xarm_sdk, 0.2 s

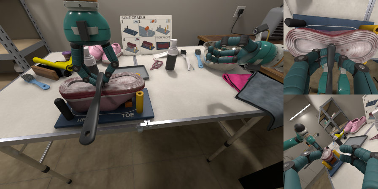R 500 -247 183, 38 93 4, 72 -27 -64, 37, tips 0 -28 130, 12 26 131, -12 26 131. L 452 79 132, -7 3 -100, 6 -100 -3, 10, tips 0 15 145, 12 -12 146, -12 -12 146. Base. Head -6 41. Camera 188 -9 295, 75 -8 -66, -10 -99 0
right.set_servo_cartesian([500.3, -246.9, 183.0, -86.6, -50.2, -24.8])
right.set_gripper_position(247)
right.move_thumb(0.0, -27.7, 129.6)
right.move_index(11.5, 25.9, 130.5)
right.move_middle(-11.5, 26.2, 130.7)
left.set_servo_cartesian([452.2, 79.0, 131.7, -178.3, 3.6, 3.7])
left.set_gripper_position(67)
left.move_thumb(0.0, 14.6, 144.5)
left.move_index(11.5, -12.3, 145.6)
left.move_middle(-11.5, -12.4, 145.7)
base.move(0.0, 0.0, 0.0)
head.move(-6.0, 41.3)

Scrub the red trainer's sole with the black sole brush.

right.set_servo_cartesian([501.4, -246.7, 183.2, -86.6, -50.2, -24.8])
right.set_gripper_position(249)
right.move_thumb(0.0, -27.9, 129.4)
right.move_index(11.5, 26.0, 130.4)
right.move_middle(-11.5, 26.3, 130.6)
left.set_servo_cartesian([452.1, 80.1, 124.9, -177.9, 3.9, 3.9])
left.set_gripper_position(0)
left.move_thumb(0.0, -6.8, 134.0)
left.move_index(11.5, 3.8, 138.9)
left.move_middle(-11.5, 4.5, 138.7)
base.move(0.1, 0.0, 0.0)
